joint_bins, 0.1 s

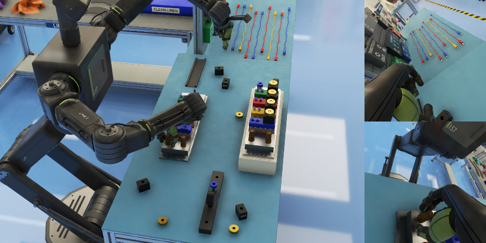R joints 94 42 -94 95 131 -92 -96, 381 -148 47, -2 2 -100, -86 50 2, 28, tips 15 26 124, 24 68 125, 6 69 125, -10 41 59, -22 40 54. L joints 130 42 -134 90 86 -98 123, 508 388 131, 0 3 -100, -3 -100 -3, 24, tips 17 -20 106, 16 -74 107, 7 -44 74, -10 -40 66, -21 -39 60. Torso joints 335. Base. Camera 722 -1368 1122, -18 77 -62, 98 21 -3

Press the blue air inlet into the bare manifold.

128 128 128 128 128 128 129 73 128 128 128 128 128 128 128 128 128 128 128 128 128 128 128 128 128 128 128 128 128 128 64 128 128 128 128 128 128 128 128 128 128 128 128 128 128 128 128 128 128 128
